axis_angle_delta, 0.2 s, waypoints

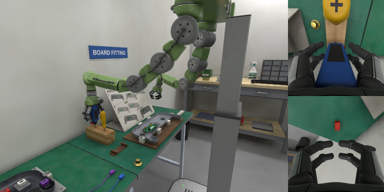R 566 -431 100, 38 -18 -91, 77 61 20, 12, tips 18 -14 131, 18 14 131, -18 14 130, -18 -14 130. L 617 298 138, 0 0 -100, 2 100 0, 62, tips 18 39 147, 18 -39 147, -18 -39 147, -18 39 147. Base. Camera -146 925 519, 51 -82 -25, -85 -52 -1

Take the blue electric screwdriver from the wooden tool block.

right position: 0.0 0.0 0.0; gripper: 1.2; thumb: 0.0 0.0 0.0; middle: 0.0 0.0 0.0; ring: 0.0 0.0 0.0
left position: 0.0 0.0 -0.2; rotation: 0.33 -0.94 0.00 0.2; gripper: 6.3; thumb: 0.0 0.0 0.0; index: 0.0 0.0 0.0; middle: 0.0 0.0 0.0; ring: 0.0 0.0 0.0
base: 0.0 0.0 0.0
